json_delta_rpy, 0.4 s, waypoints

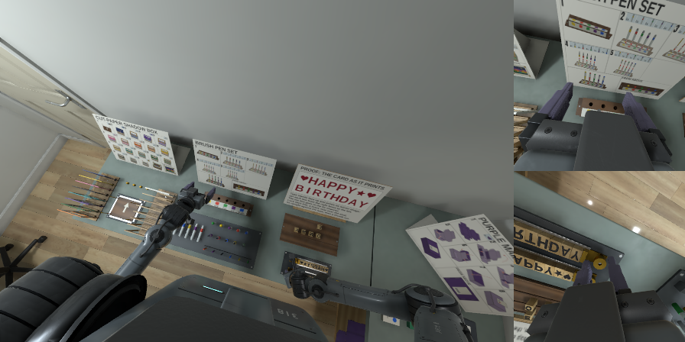R 54 -205 42, 1 0 -100, -57 82 -1, 33. L 312 300 229, 67 0 -74, 0 -100 0, 94. Base. Camera 210 14 1006, 30 8 -95, 26 -97 0

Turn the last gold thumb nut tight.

{"right": {"position": {"x": 0.9, "y": 0.9, "z": -13.0}, "rotation": {"roll": -0.1, "pitch": 0.4, "yaw": 23.2}, "grip": 0.17}, "left": {"position": {"x": 0.1, "y": 0.4, "z": 0.2}}}
